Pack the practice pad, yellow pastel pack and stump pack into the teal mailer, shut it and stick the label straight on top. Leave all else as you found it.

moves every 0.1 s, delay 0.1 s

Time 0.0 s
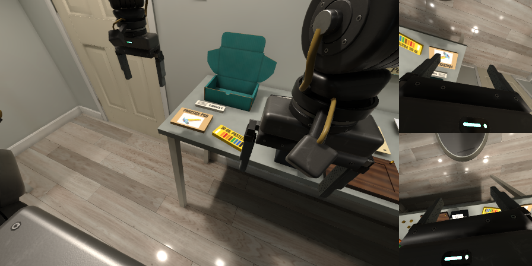C544 R538562285500600500407500537110e598483265 L464563370500600500407500537110e422490323 E522544

hold
R500498500 L500498500
R500495500e500495500 L500495500e500495500
R500489500e500489500 L500489500e500489500
R500483499e500483501 L500483499e499483500
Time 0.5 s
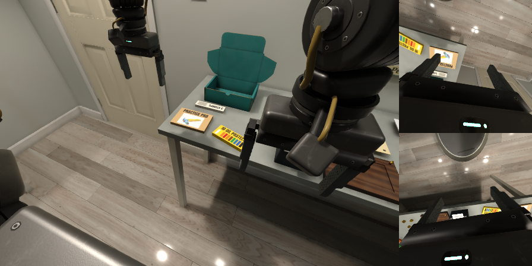C544 R538561286500600500407500537110e598484264 L464563370500600500407500537110e423490323 E522544

R500479499e500479500 L500478499e500479500
R500475499e500476498 L500474500e501476499
R500473500e500476497 L500473500e502476499
R500476500e500478499 L500476500e501478499
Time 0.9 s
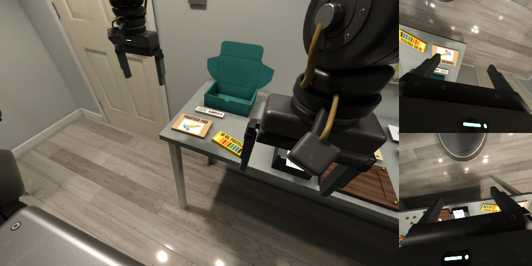C544 R538560285500600500407500537110e598484264 L464562370500600500407500537110e423490323 E522544

R500478500e500479500 L500478500e500479500
R500479500e500478500 L500479500e500478500
R500477500e500477500 L500478500e500477500
R500477500e500477500 L500477499e500477500
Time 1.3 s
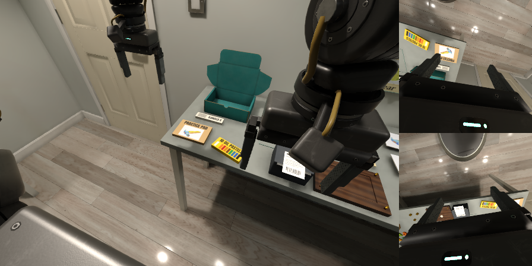C544 R538560285500600500407500537110e598484264 L464562370500600500407500537110e423490322 E522544

R500478500e500478501 L500478499e500478500
R500479500e500478500 L500479500e500479500
R500480500e500479500 L500480500e500479501
R500479500e500479500 L500478500e500479500
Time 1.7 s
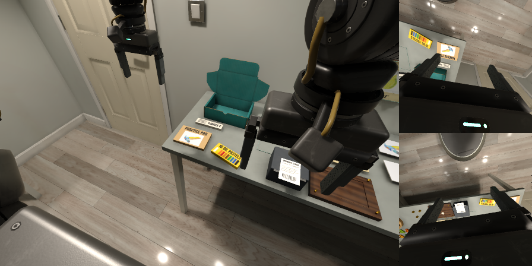C544 R538560286500600500407500537110e598484264 L464562370500600500407500537110e423490322 E522544

R500479500e500480501 L500479500e500479500
R500479499e500479500 L501479500e500479500
R500479499e500478500 L501479500e500479501
R501478500e500478500 L500478500e500478500
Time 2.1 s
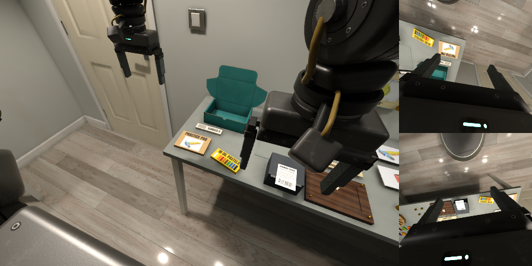C544 R538560285500600500407500537110e598484264 L464562370500600500407500537110e423490322 E522544

R501478500e500478500 L500478500e500478500
R500477500e500478500 L500477500e500478500
R500478500e500478500 L500478499e500478500
R500480500e500479501 L500480499e499479500
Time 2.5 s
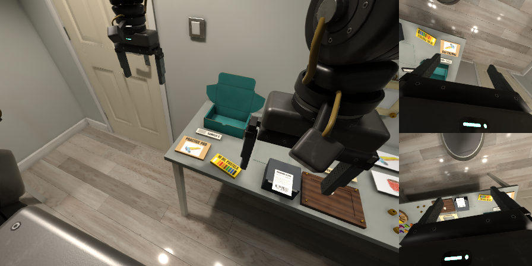C544 R538560285500600500407500537110e598484264 L464562370500600500407500537110e423490323 E522544

R500484500e500481503 L500484500e498481502
R500489500e500486504 L500489500e498486502
R500494500 L500494500
hold
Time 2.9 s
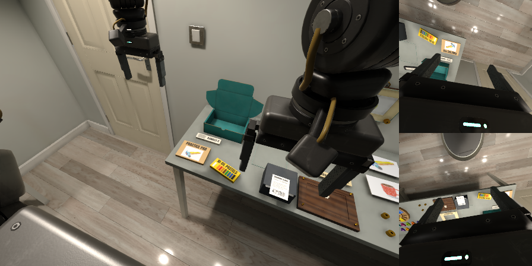C544 R538562286500600500407500537110e598484265 L464564370500600500407500537110e423490323 E522544

L500499500
L500499500
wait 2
R500500500 B501500502
B504500509
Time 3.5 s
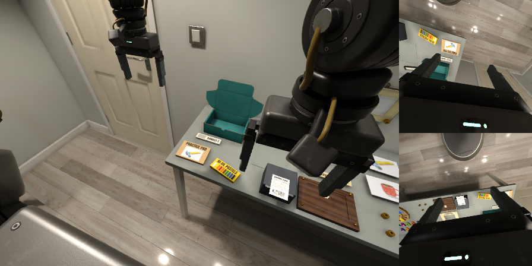C544 R538561286500600500407500537110e598483265 L464563370500600500407500537110e422490323 E522544

B508500521
L499500501 B513500535
B518501547
R498500502 B522501556
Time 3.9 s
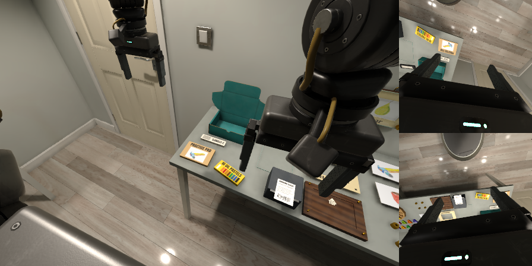C544 R538561286500600500407500537110e597483265 L464563370500600500407500537110e422490324 E522544

L498501501 B526502565
R499500501 B529502571
B531502576
L499500500 B531502578
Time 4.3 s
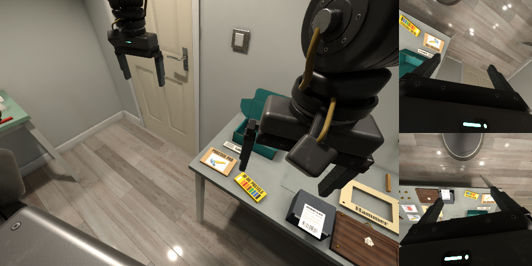C544 R537561286500600500407500537110e598483265 L463563370500600500407500537110e422490323 E522544

B532502581
B531502580
B530502576
B527502570
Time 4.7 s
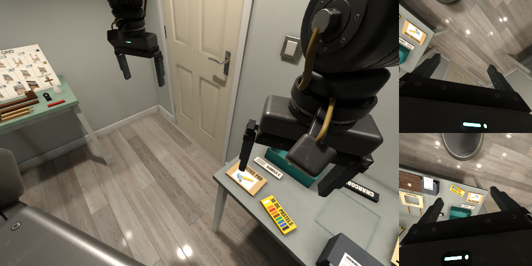C544 R537562286500600500407500537110e598483265 L463563370500600500407500537110e422490323 E522544

B525502563
B521501552
B517501541
L502498498 B512501531
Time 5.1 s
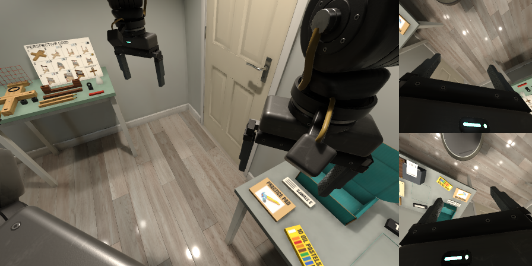C544 R538562286500600500407500537110e598483264 L463563370500600500407500537110e422490322 E522544

L502499499 B507501518
R501499498 L502499499 B503501504
B503501491
B506500478
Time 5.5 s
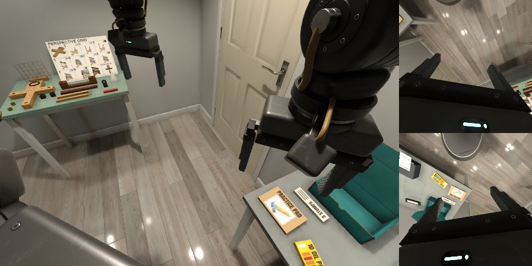C544 R538561286500600500407500537110e598483264 L464563370500600500407500537110e423490323 E522544

R502500499 B510500463
L503501502 B513500451
R503501502 L504501502 B515500441
B518499432
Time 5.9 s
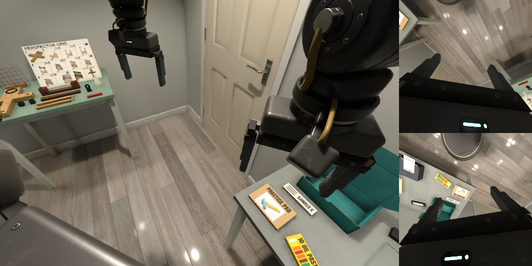C544 R538561285500600500407500537110e598483265 L464563370500600500407500537110e423490323 E522544

L502499499 B520499424
B521499421
B521499419
B522499418
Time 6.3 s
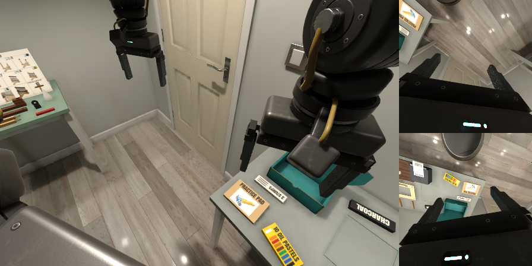C544 R538561285500600500407500537110e598483265 L465563370500600500407500537110e423490323 E522544

B521499421
B519499426
B517499434
B515499444
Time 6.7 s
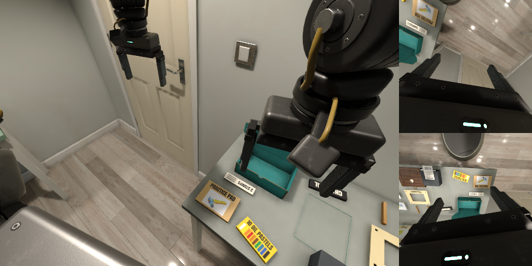C544 R538561285500600500407500537110e598483264 L464563370500600500407500537110e423490323 E522544

B512499456
L498499499 B508500469
L497499499 B505500484
L496499498
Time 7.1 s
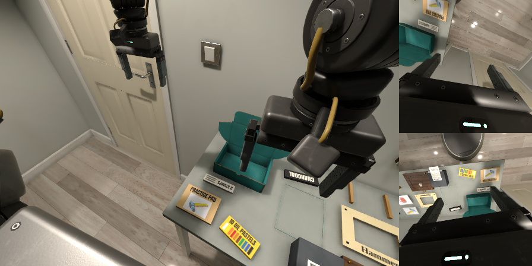C544 R538562285500600500407500537110e598483264 L464563370500600500407500537110e422490323 E522544

R497499499
hold
L500500500
hold
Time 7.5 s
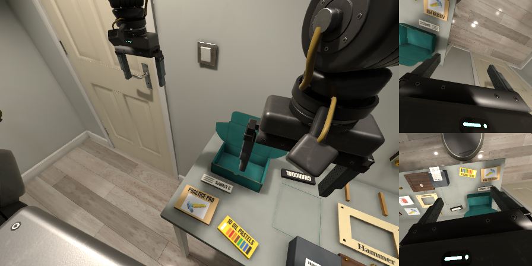C544 R538561286500600500407500537110e598483265 L464563370500600500407500537110e423490323 E522544

hold
hold
R500500499
hold
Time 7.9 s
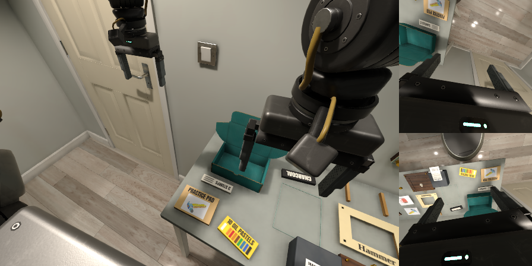C544 R538561286500600500407500537110e598483265 L464563370500600500407500537110e422490323 E522544

hold
E498500
E482503
E453507
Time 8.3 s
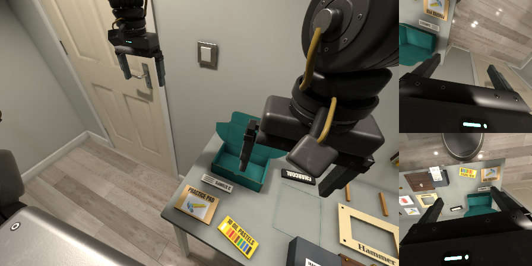C544 R537561286500600500407500537110e598483265 L463563370500600500407500537110e422490323 E521544

E418513
E388518
E371521
E372520
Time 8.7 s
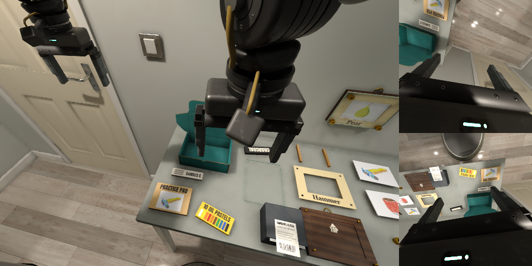C547 R516560294500600500400500504110e580482294 L419562349500600500400500504110e395489291 E502547

E389517
E421512
hold
hold
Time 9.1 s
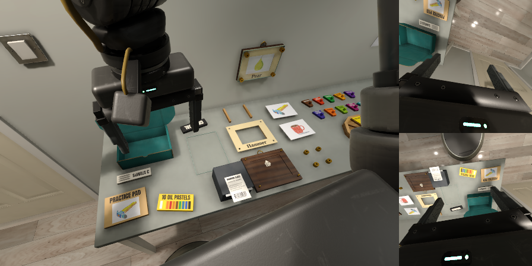C551 R487559293500600500408500460110e544481321 L375560301500600500408500460110e379487238 E476551

hold
hold
hold
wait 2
R500509500500506501460 L506508499500505500500
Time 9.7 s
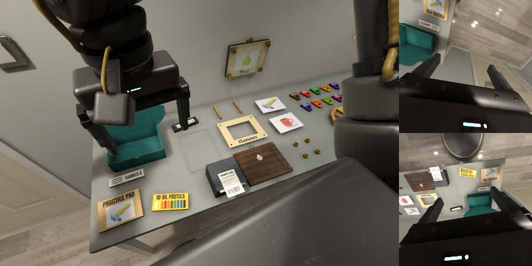C552 R484559293500600500410500457110e541481323 L372560296500600500410500457110e379487233 E474552

R499521501500513502460 L513519499500510500500
R497537503499524503460 L522533498500518500500
R496550504498532504500 L529544498500524500500
R495560504498538505472 L534552497500528500500
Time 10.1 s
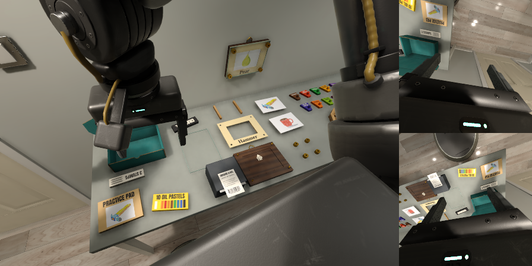C552 R484569293497600500402497479090e538486328 L379570295500600500404500474110e376490233 E474552

R495565504497542505500e477541523 L537555497500530499500
R495566503496543506500 L538555496500531499500e489528521
R496565503495543506500 L539555496500531500500e489534527
R496565504495543506500 L538555496500530500500e492537531
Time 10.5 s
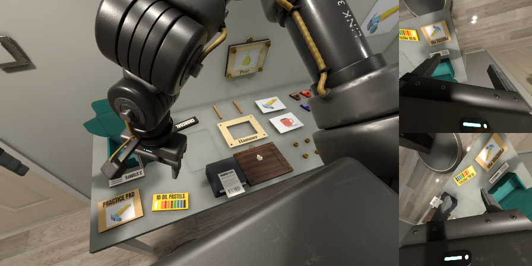C552 R482596295489599499407491537069e529502337 L394592293500600499401500516110e371499239 E474552

R496566504494543506500 L538555497500530499500e498534534
R495566504493542506500 L537555497500530499500e505532537
R495565504492542505500 L538555496501531500500e510533540
R496562504492540505500 L538555496501531500500e514536541
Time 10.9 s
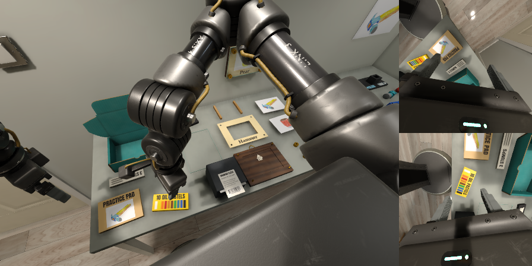C552 R480623296481598499446491584069e521526344 L409615292500600500417500556110e371513253 E474552

R497556504492537505500 L538554496500530500500e518538542
R498543504494528504500 L536553496500529500500e521541540
R498530503496519503500 L534549496500527499500e522541535
R499515502498510501500 L526539496500521499500
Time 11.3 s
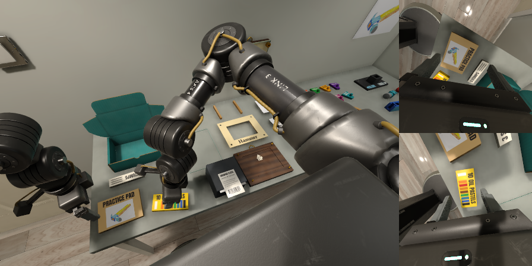C552 R478644297475597499489499599069e521550348 L424638290499600500448500586110e378529270 E474552

L518526497500514500500
L509512499501507500500
L503504500
L500500500
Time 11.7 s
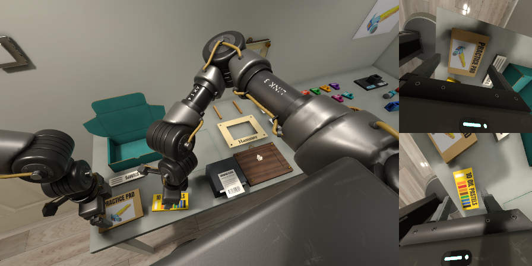C552 R478646298475597499495500600069e522555348 L431647290500600500464500593110e384540279 E474552

L499500499500500500500
L500499500
L500499500
hold
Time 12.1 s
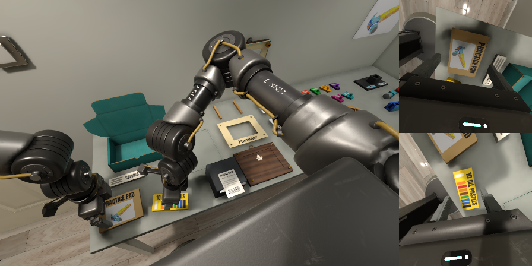C552 R478646298475597499495500600069e522554348 L431647289500600500464500593110e384540278 E474552

L500499500
hold
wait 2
R500510499 L503508502
R501520499 L506517505
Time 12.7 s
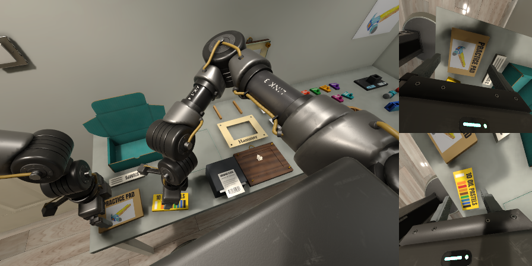C552 R478646298474597499495500600069e522554348 L431647290500600500464500593110e384540278 E474552

R502527500 L507524506e506526507
R501528501 L507525506e502531504
R501526500 L505523503e501529501
R501522499 L502520501500499500500e501520501
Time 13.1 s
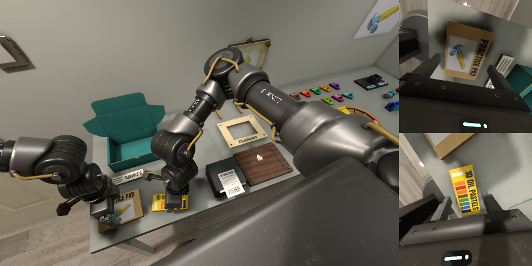C552 R478657298475597499495500600069e524564348 L433656292500600500464500593110e386549280 E474552

R501518500 L500517500
R500515500 L500515500
R500510500 L500511499
R500504500
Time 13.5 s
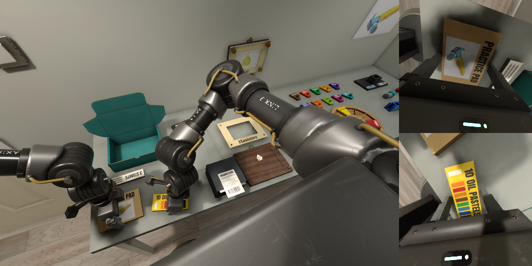C552 R478664298475597499495500600069e525571347 L434664292500600500464500593110e386556281 E474552

hold
hold
hold
hold
hold
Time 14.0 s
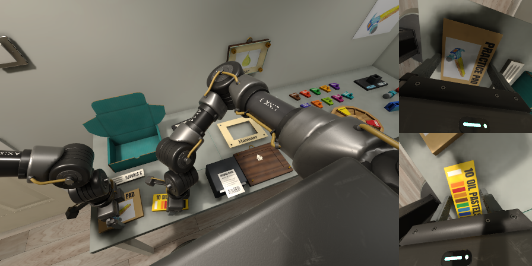C552 R479665298475597499495500600069e526572347 L433664292500600500464500593110e386557281 E474552

L500500500
hold
hold
R500500500500500500485 L500500500500500500490
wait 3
